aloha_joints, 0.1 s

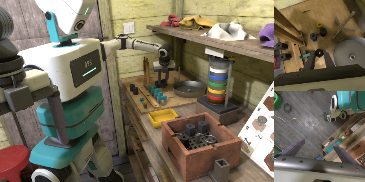R joints 42 112 -10 125 -55 107 -130, 240 -400 1137, 0 0 -100, 34 94 0, 128. L joints 95 92 -103 107 68 -97 -53, 316 590 921, -14 38 -91, 93 36 0, 33. Torso joints 376. Base. Camera 557 -632 1403, -30 87 -40, 95 30 -7
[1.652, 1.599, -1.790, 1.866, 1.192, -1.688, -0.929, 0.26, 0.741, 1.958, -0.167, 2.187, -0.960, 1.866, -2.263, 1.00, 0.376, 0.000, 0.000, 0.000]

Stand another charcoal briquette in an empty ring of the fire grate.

[1.669, 1.531, -1.743, 1.938, 1.219, -1.759, -0.910, 0.17, 0.742, 1.958, -0.168, 2.187, -0.960, 1.866, -2.264, 1.00, 0.376, 0.000, 0.000, 0.000]
